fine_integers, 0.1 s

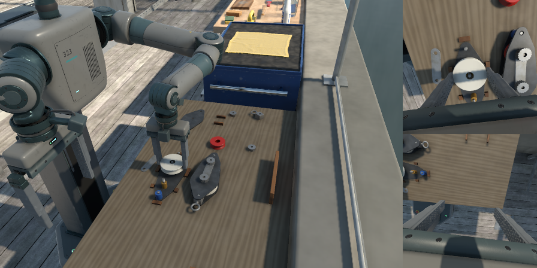R 410 -470 262, 0 0 -100, 0 -100 0, 128. L 466 -96 41, 0 0 -100, 100 5 0, 82. Base. Camera 834 -784 739, -28 75 -60, 95 32 -4
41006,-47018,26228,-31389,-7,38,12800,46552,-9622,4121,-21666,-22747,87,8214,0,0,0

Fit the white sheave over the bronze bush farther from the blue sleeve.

40995,-47032,26218,-31399,-9,22,12800,46557,-9663,1929,-21677,-22750,86,7214,-2,-9,-2
